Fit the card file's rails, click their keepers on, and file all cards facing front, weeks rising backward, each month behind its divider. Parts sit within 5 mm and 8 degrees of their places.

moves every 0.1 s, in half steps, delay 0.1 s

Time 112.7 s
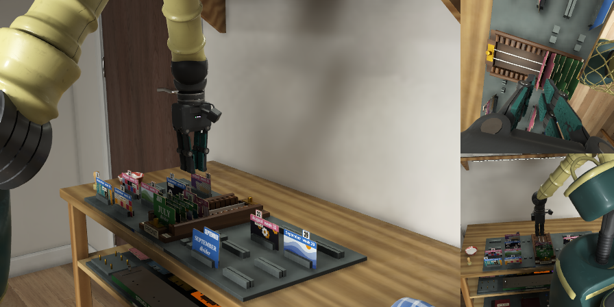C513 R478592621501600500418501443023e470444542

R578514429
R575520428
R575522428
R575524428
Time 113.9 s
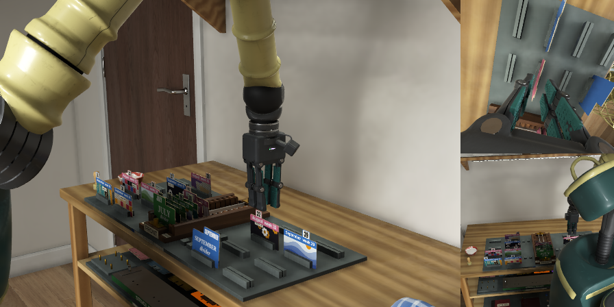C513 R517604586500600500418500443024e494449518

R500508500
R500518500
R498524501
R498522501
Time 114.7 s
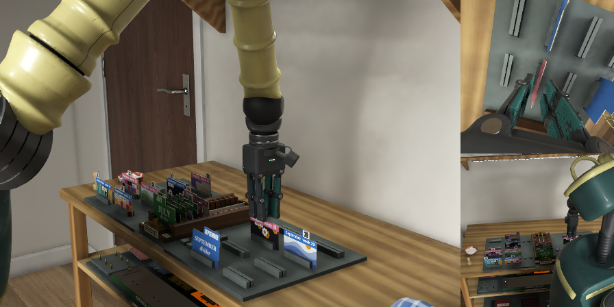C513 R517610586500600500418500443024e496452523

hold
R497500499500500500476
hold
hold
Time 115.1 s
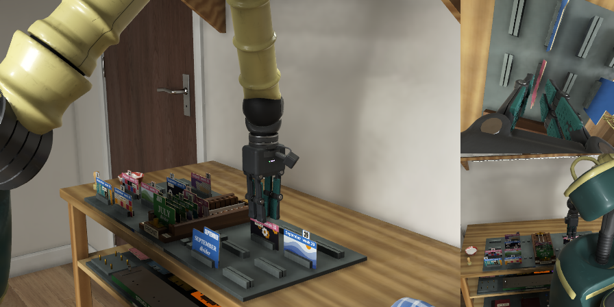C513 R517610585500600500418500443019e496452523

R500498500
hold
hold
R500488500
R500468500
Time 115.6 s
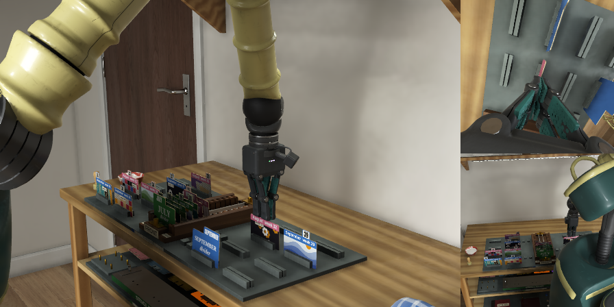C513 R517610585500600500418500443000e496451522

R497448502
R490434506
R473440524501500502500e481476474
R445460552502500503500e481486503
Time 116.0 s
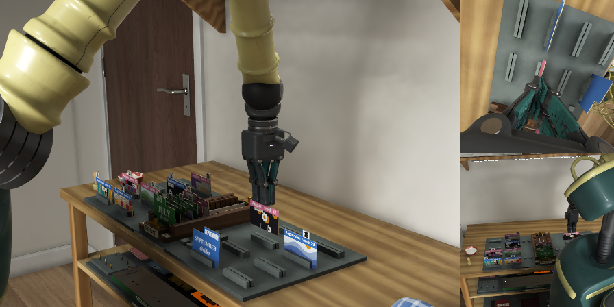C513 R516600586500600500418500443000e493446516

R428480570505500504500
R422492578505500504500
R419498578508500505500
R419502578508500505500
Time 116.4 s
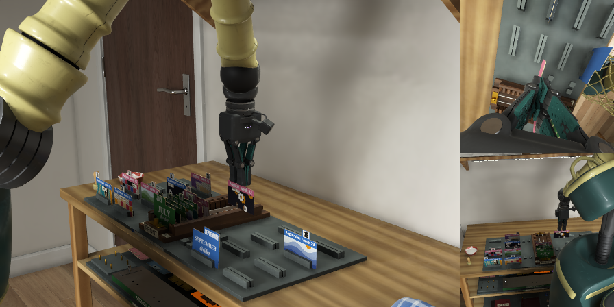C513 R502594600498600502418500443000e487444522

R425504572508500505500
R430510566506500506500
R450514548505500504500
R476516525
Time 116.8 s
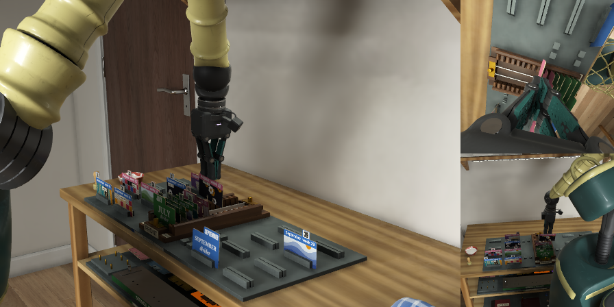C513 R484596617495600507418500443000e480446536

R493512507
hold
R500500500
hold
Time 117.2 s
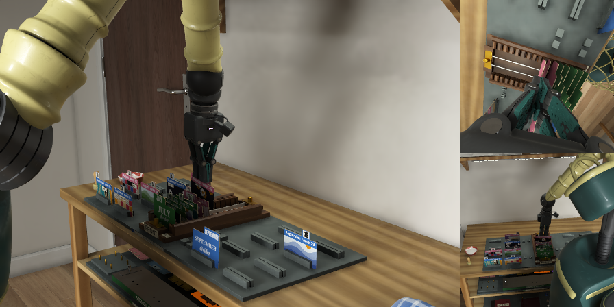C513 R482598619494600508418500443000e481447537

hold
R500510500
R500518500
R503518498
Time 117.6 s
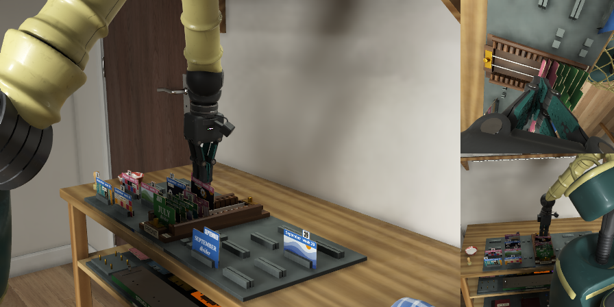C513 R482599619494600508418500443000e481448539

R504514495
R501512497498500497500
R497514502494500494500
R494520506490500492500
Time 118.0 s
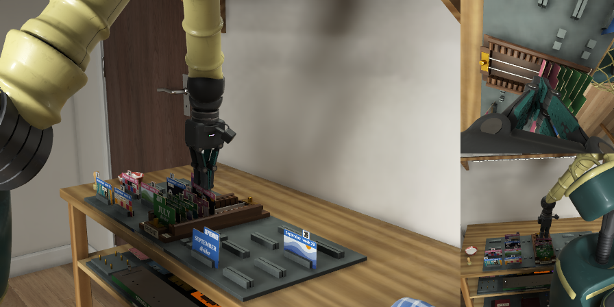C513 R482602619496600507418501443000e479449542

R495522508490500492500
R496518505492500495500
R498510504495500496500
R499504503
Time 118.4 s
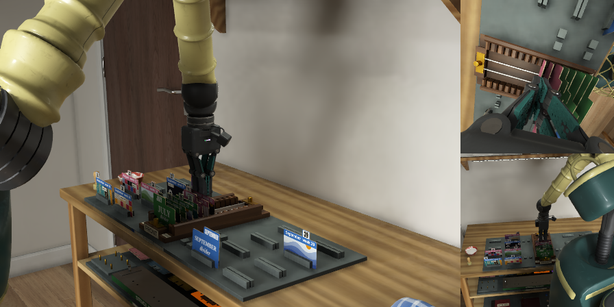C513 R481607620500600500418500443000e474451550

R498500501
hold
hold
R500500500500500500514
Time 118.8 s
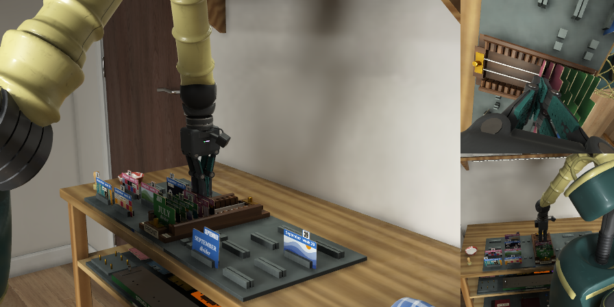C513 R481607620501600500418501443000e473451550

R500500500500500500507
hold
hold
R498488501
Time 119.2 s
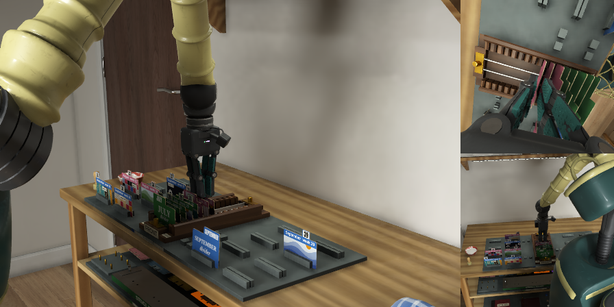C513 R481607620501600500418501443013e473451550

R498470501
R488454510
R468444532
R449450554500500500511
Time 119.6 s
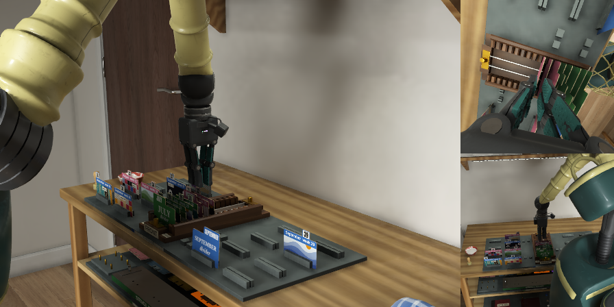C513 R479600622501600500418501443013e472448547

R435472570
R431492575
R431504577
R431508577
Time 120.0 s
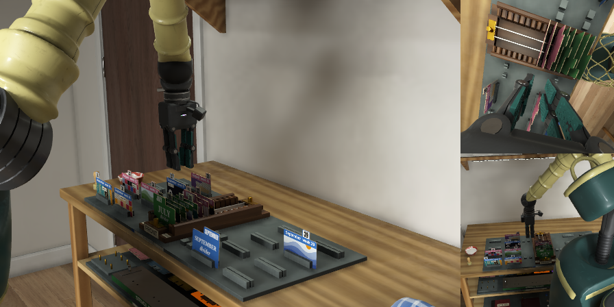C513 R465594637501600500418501443024e463448553

R430510576
R430512576
R430514576501500502500
R431516575
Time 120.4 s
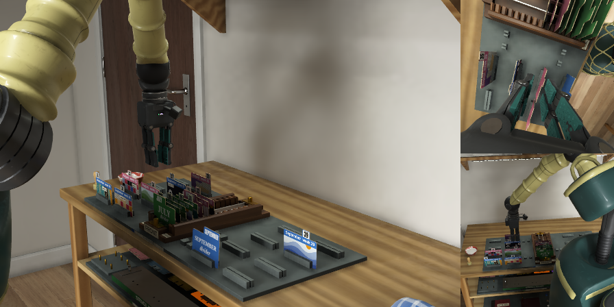C513 R450597654501600500418500443024e453454566

R431518575
R435518570
R443520560
R459518543
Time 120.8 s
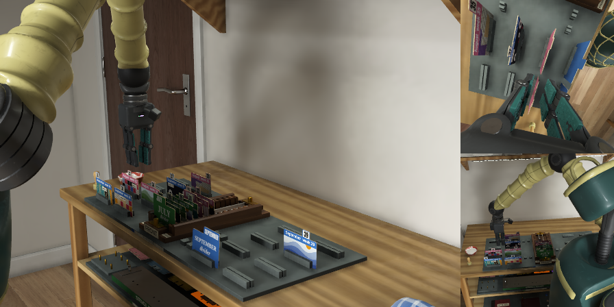C513 R435601670500600499418500443024e444463578

R481514522
R495508508
hold
hold
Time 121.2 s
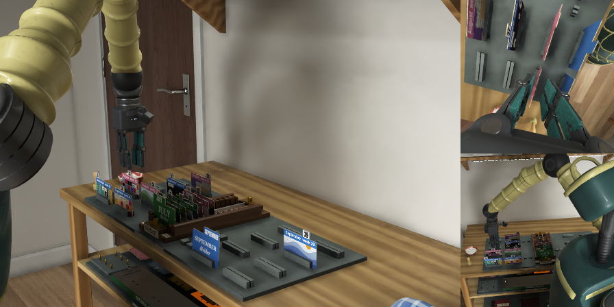C513 R431604675500600500418500443024e440468583

hold
R500510500
R500520500
R501526502
R501524502
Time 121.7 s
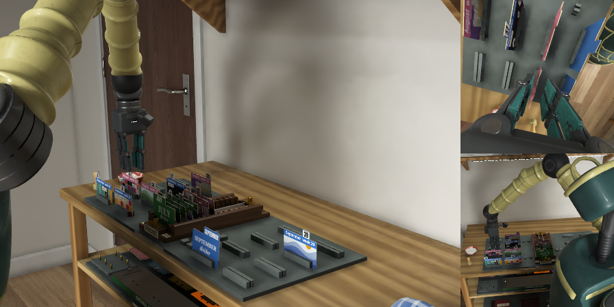C513 R431606675500600500418500443024e440469584

R500520500e510514508
R500514500e516514506
R500508500e510510505
R500502500499500498500e504504502
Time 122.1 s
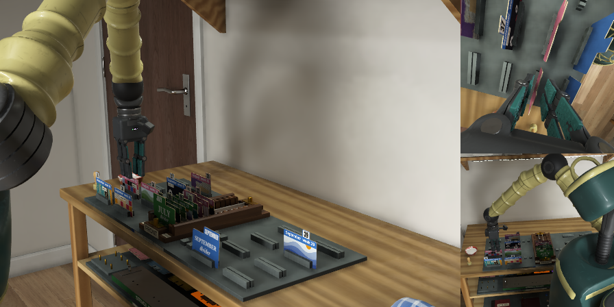C513 R431611675500600500418500443024e442473586

Re500500500
R498500501500500500476
R500500500
hold
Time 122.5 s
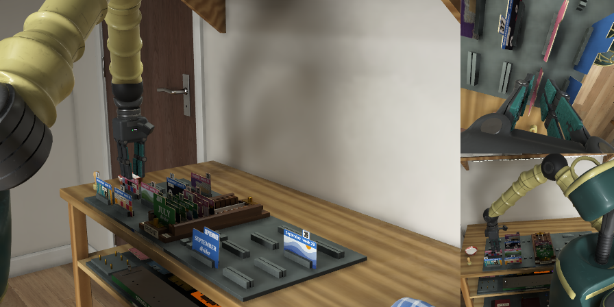C513 R431611675501600500418500443023e442473586

hold
hold
hold
R500496500
R500480500
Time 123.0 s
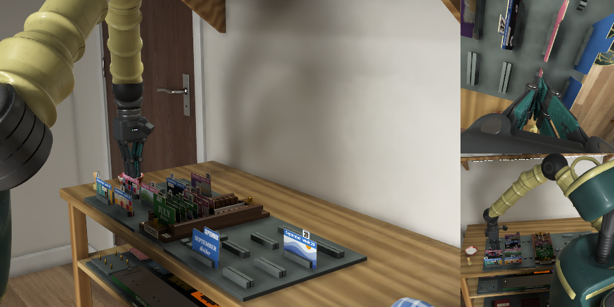C513 R431611675500600500418500443000e443473586

R500460500
R501438497
R505424492
R524422475
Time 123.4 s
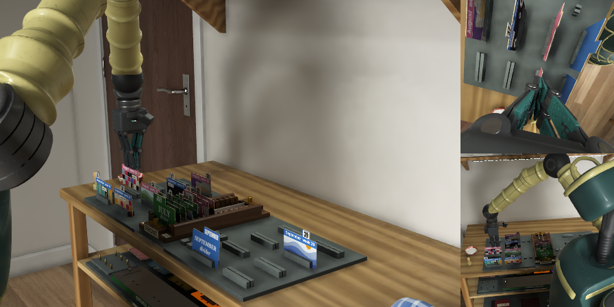C513 R431601675501600500418501443000e443465581

R545432455497500499500
R560448438
R567464431494500499500
R571476429493500497500
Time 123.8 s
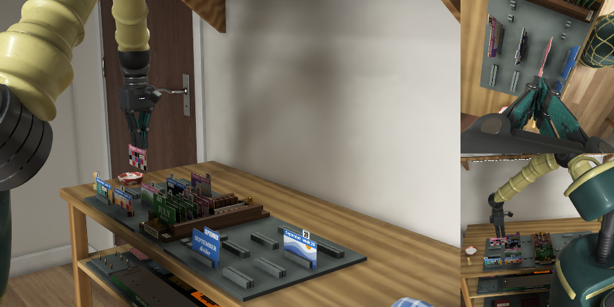C513 R442587664501600499418501443000e450454568

R571482429
R571486426496500498500
R573488425495500496500
R573492425
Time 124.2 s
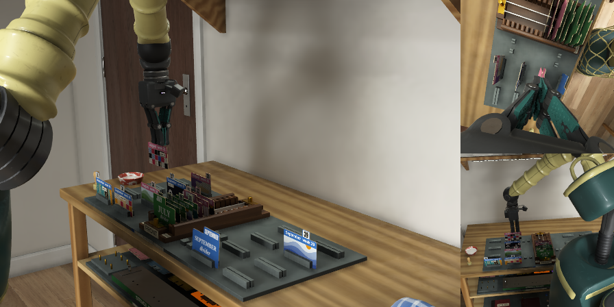C513 R456583650503600497418500443000e456448559

R574492427496500498500
R574498427495500496500
R572508428495500496500
R567526431495500496500
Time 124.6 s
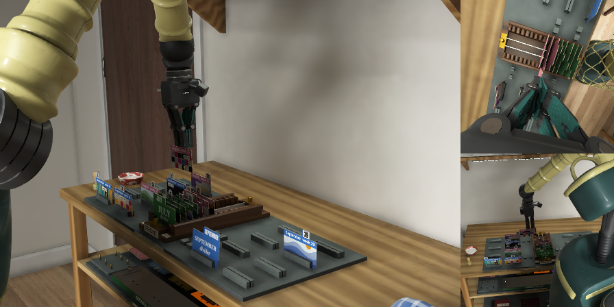C513 R474582632505600494418501443000e465443545

R562542437496500498500
R544558458496500498500
R522564479
R507548493
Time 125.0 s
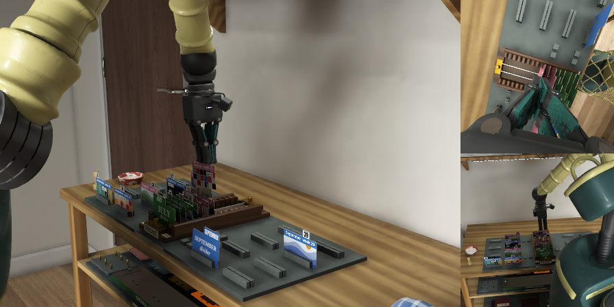C513 R485590620506599492418500443000e470445544

R501524497
R499508498
hold
hold
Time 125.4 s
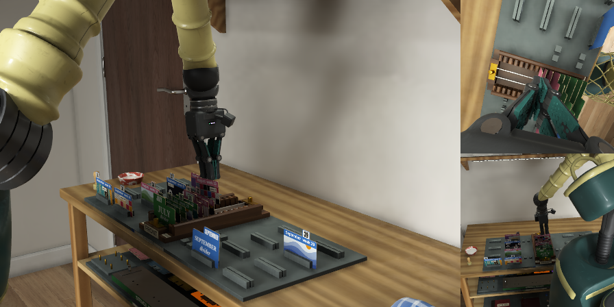C513 R486597619507599491418500443000e471448548

hold
hold
hold
R498498501
hold
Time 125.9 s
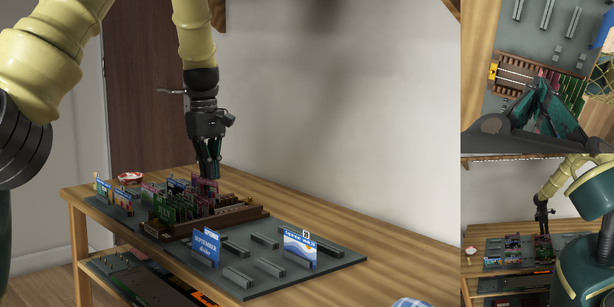C513 R486597620507599491418500443000e471448548

hold
hold
R499510498
R499520498
R498520501
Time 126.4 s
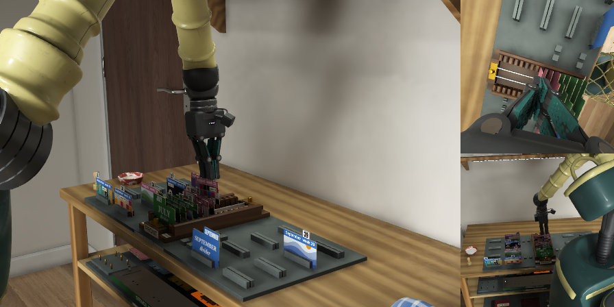C513 R486599619507599491418500443000e471449549

R496514505
R498512504504500502500
R501514497508500505500
R505520492509500506500
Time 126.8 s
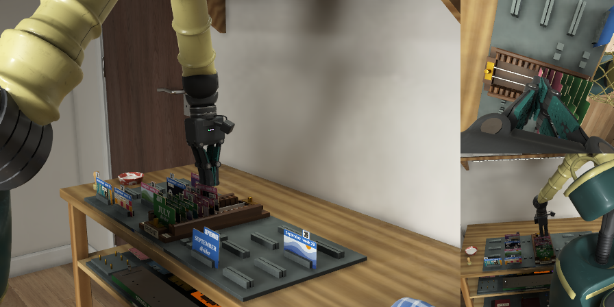C513 R486602620506600493418500443000e473450549

R506524491510500508500
R504518495509500506500
R502510496
R501504497
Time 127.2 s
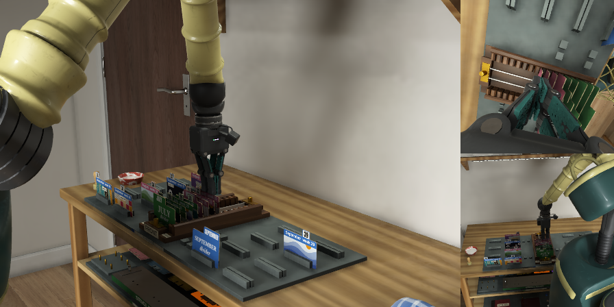C513 R487606619501600499418500443000e479452547

R498502501500500500500
hold
hold
R499498498500500500514
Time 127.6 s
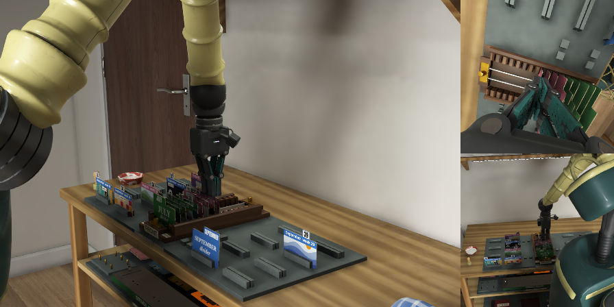C513 R487607618501600499418500443000e479452547

R499498498500500500507
R500500500
hold
R500498500
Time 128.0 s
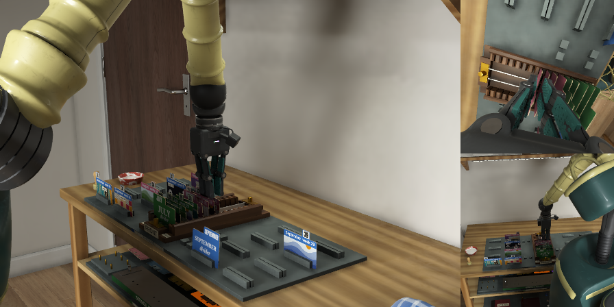C513 R487607618501600499418500443013e479452547

R498482501
R495466503
R478456514
R458454531500500500511
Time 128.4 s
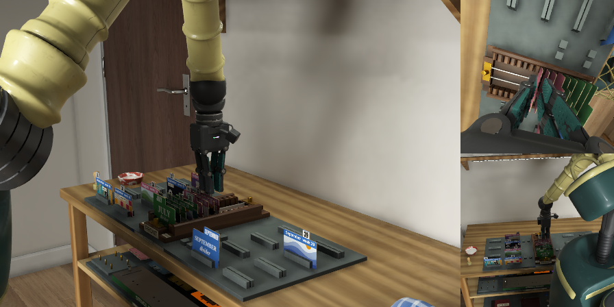C513 R487603618501600499418500443013e478450545

R440470548
R428490558
R423506558e464512547
R425510557501500502500e465516549
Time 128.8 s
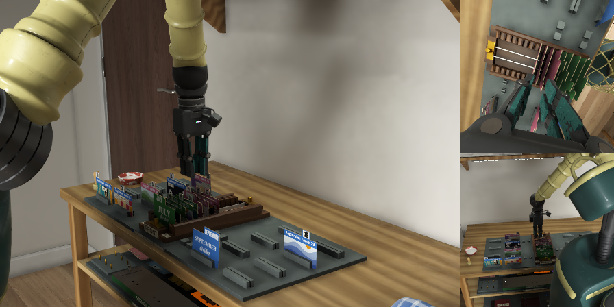C513 R472597630501600499418500443024e468449552

R426512559e460518549
R427516556e459520550
R436518548e464520544
R451518538
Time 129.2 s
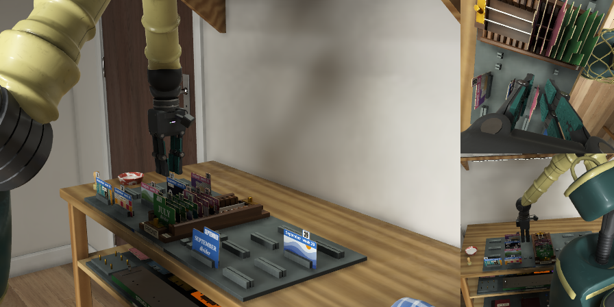C513 R456600642500600499418500443024e459453563

R474516522
R489512509
hold
hold
